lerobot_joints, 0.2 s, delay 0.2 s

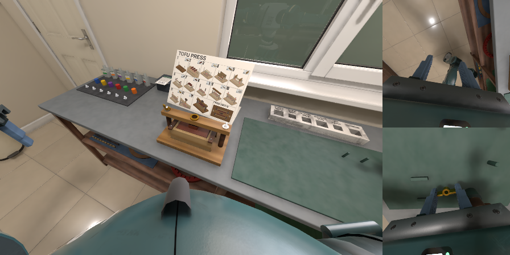R joints 84 107 -100 73 -83 75 -108, 205 -714 45, 1 0 -100, 96 -29 1, 39. L joints 140 91 -120 116 -81 109 52, 328 429 218, -1 -1 -100, 42 -91 0, 60. Torso joints 349. Base. Camera 109 -6 478, 69 -6 -72, -8 -100 0
{"right_j1.pos": 84.0, "right_j2.pos": 107.3, "right_j3.pos": -100.4, "right_j4.pos": 73.3, "right_j5.pos": -83.4, "right_j6.pos": 74.7, "right_j7.pos": -108.0, "right_grip.pos": 35, "left_j1.pos": 139.9, "left_j2.pos": 90.6, "left_j3.pos": -119.6, "left_j4.pos": 115.5, "left_j5.pos": -80.9, "left_j6.pos": 108.6, "left_j7.pos": 51.7, "left_grip.pos": 54, "t1.pos": 348.8, "forward.pos": 0.0, "left.pos": 0.0, "turn_left.pos": 0.0}

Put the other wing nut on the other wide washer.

{"right_j1.pos": 84.8, "right_j2.pos": 110.9, "right_j3.pos": -92.8, "right_j4.pos": 93.7, "right_j5.pos": -88.2, "right_j6.pos": 81.8, "right_j7.pos": -104.4, "right_grip.pos": 26, "left_j1.pos": 139.9, "left_j2.pos": 90.6, "left_j3.pos": -119.6, "left_j4.pos": 115.5, "left_j5.pos": -80.8, "left_j6.pos": 108.5, "left_j7.pos": 51.7, "left_grip.pos": 54, "t1.pos": 348.7, "forward.pos": -0.1, "left.pos": -0.2, "turn_left.pos": 0.0}
